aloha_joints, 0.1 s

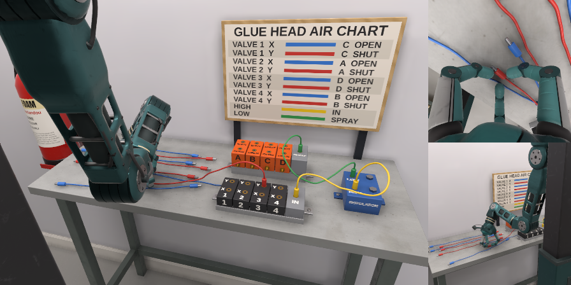R joints -16 8 96 40 -104 89, 390 160 11, 5 1 -100, 43 -90 2, 28, tips 0 -21 137, 19 11 137, -20 11 136. Torso joints 766. Base. Camera -189 -326 534, 80 35 -48, 37 -93 -5
[-0.279, 0.133, 1.670, 0.705, -1.820, 1.559, 0.19, 0.000, -0.021, 0.137, 0.019, 0.011, 0.137, -0.020, 0.011, 0.136, 0.766, 0.000, 0.000, 0.000]

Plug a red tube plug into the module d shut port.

[-0.278, 0.130, 1.632, 0.699, -1.788, 1.531, 0.16, 0.000, -0.020, 0.136, 0.017, 0.010, 0.136, -0.018, 0.010, 0.135, 0.766, 0.000, 0.000, 0.000]
